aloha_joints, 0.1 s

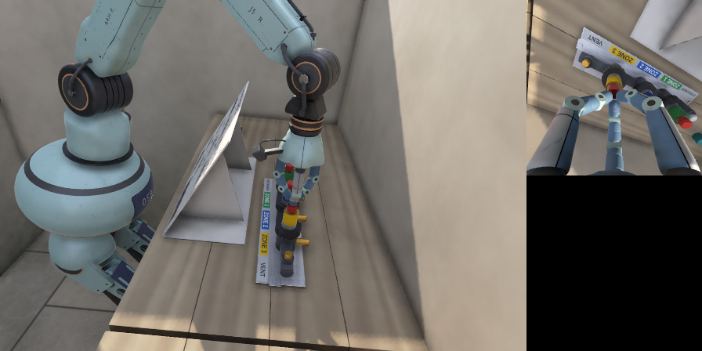R joints 23 21 98 5 52 -112, 444 -189 149, 0 0 -100, 5 100 0, 6, tips 0 -12 146, 10 6 147, -8 5 147. Torso joints 234. Base. Camera 370 -713 521, 1 85 -53, 100 4 8
[0.398, 0.364, 1.717, 0.084, 0.906, -1.961, 0.04, 0.000, -0.012, 0.146, 0.010, 0.006, 0.147, -0.008, 0.005, 0.147, 0.234, 0.000, 0.000, 0.000]

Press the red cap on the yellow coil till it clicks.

[0.397, 0.370, 1.720, 0.085, 0.897, -1.962, 0.00, 0.000, -0.008, 0.146, 0.006, 0.003, 0.147, -0.004, 0.003, 0.146, 0.234, 0.000, 0.000, 0.000]
